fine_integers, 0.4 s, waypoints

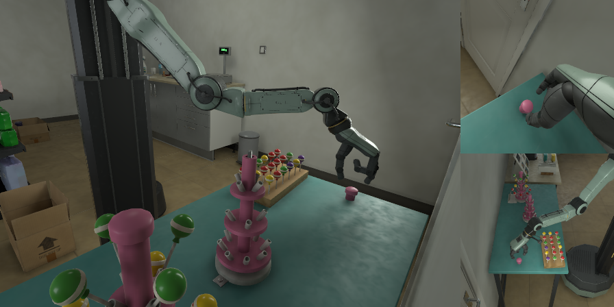R 607 528 80, -1 1 -100, 81 59 0, 36, tips 20 18 148, 20 94 150, 8 52 90, -14 48 80. Base. Camera 993 -219 418, -77 54 -35, 57 82 3
60733,52753,7967,-14121,-27947,-66,3587,1966,1828,14840,1965,9404,14984,761,5246,8952,-1374,4833,7985,0,0,0

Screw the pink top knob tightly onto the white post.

60809,53133,6397,-13837,-28206,-12,3631,1965,1981,14840,1964,9249,14982,739,5289,8932,-1376,4831,7994,8,0,0
